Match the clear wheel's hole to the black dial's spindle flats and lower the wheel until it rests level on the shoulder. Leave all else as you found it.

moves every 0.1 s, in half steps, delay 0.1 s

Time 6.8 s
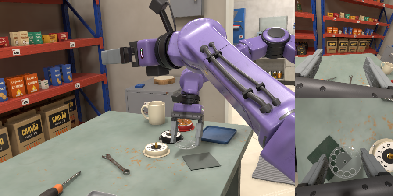C514 R529596467479591465415500552074e619521506 L490516408431510571572505569094e557543297

R482482557500550500500
R483484559500550500500
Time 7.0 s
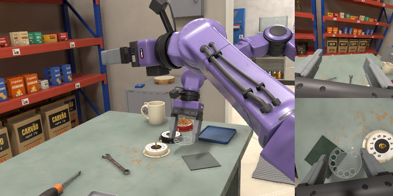C514 R528595470475591467421500561074e620520506 L490516408431510571572505569094e557543297

R484486561502550499500
R484488561502552499500e511474495
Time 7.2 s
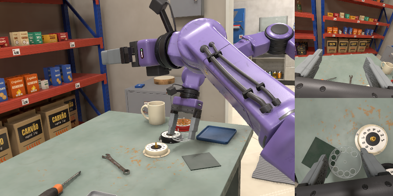C514 R527594475471591471430500571074e622518507 L490516408431510571572505569094e557543297

R484490561502552499500e509474491
R484492561501552502500e506476491
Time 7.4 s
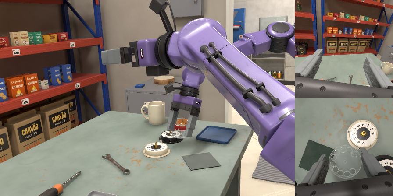C514 R525593480468591475440501580074e622516506 L490516408431510571572505569094e557543297

R483494562501550502500e505480489
R484496561500550500500
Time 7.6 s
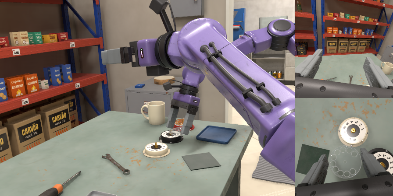C514 R524592485464591480452500588074e623515506 L490516408431510571572505569094e557543297

R484496561500550500500
R484498561500552500500
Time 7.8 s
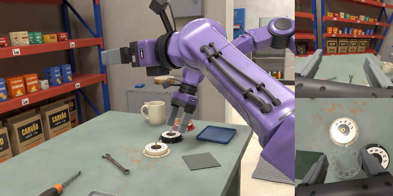C514 R523592489462591485465500594074e623514505 L490516408431510571572505569094e557543297

R486500559500552500500
R488504558502552499500
